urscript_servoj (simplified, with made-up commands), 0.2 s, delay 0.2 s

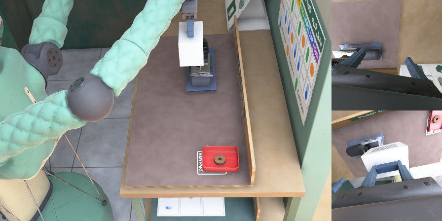R joints 119 -7 -86 68 -63 101 63, 669 340 324, -1 -1 -100, 27 -96 1, 55. L joints 16 113 -1 111 117 -96 19, 534 619 237, 0 0 -100, 0 100 0, 110. Torso joints 474. Camera 1005 -724 1125, -27 62 -73, 95 31 -9
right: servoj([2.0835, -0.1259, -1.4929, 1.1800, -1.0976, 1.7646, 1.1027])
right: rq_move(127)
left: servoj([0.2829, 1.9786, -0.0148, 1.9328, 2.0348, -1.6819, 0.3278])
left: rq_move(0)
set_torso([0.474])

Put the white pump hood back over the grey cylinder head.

right: servoj([2.0963, -0.2846, -1.4947, 0.9575, -1.1106, 1.7845, 1.0421])
right: rq_move(150)
left: servoj([0.2799, 1.9804, -0.0110, 1.9340, 2.0366, -1.6809, 0.3301])
